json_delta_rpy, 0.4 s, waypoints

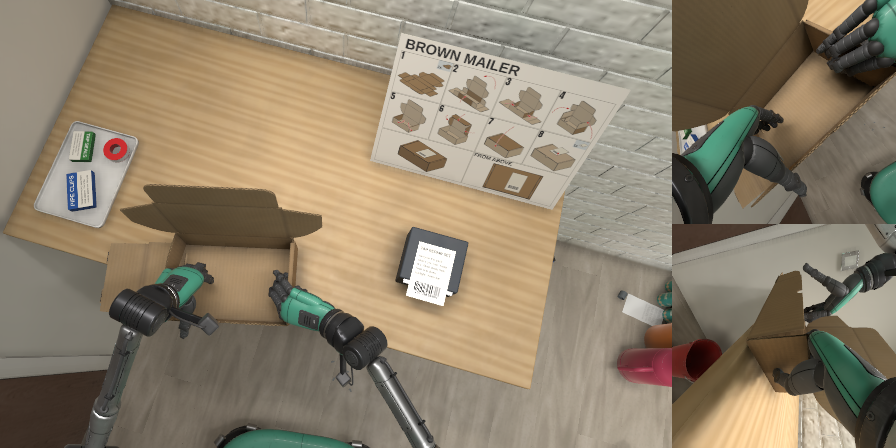R 613 38 887, 64 26 -72, -15 97 21, 9, tips 21 42 122, 21 63 124, 5 68 124, -13 67 122, -28 89 109. L 548 221 925, -32 3 -95, -94 10 32, 96, tips 15 12 123, 21 -106 124, 4 -106 126, -12 -106 122, -28 -102 104. Base. Camera 504 -62 1874, 25 4 -97, 15 -99 0

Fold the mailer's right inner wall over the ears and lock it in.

{"right": {"position": {"x": -0.9, "y": 0.5, "z": -2.1}, "rotation": {"roll": 0.1, "pitch": -0.2, "yaw": 0.0}, "grip": 0.00, "thumb": {"thumb_x": 0.4, "thumb_y": 7.8, "thumb_z": -3.1}, "index": {"index_x": -0.2, "index_y": -1.4, "index_z": -0.9}, "middle": {"middle_x": 0.0, "middle_y": 0.3, "middle_z": 0.0}, "ring": {"ring_x": 0.4, "ring_y": -2.7, "ring_z": -1.0}, "little": {"little_x": 0.1, "little_y": 0.1, "little_z": 0.0}}, "left": {"position": {"x": 5.4, "y": -0.7, "z": -37.4}, "rotation": {"roll": 0.0, "pitch": -0.1, "yaw": 0.0}, "thumb": {"thumb_x": 0.2, "thumb_y": -0.7, "thumb_z": 0.5}, "index": {"index_x": -0.1, "index_y": -0.2, "index_z": 0.5}, "middle": {"middle_x": 0.0, "middle_y": -0.2, "middle_z": 0.0}, "little": {"little_x": -0.7, "little_y": -2.8, "little_z": -1.8}}}
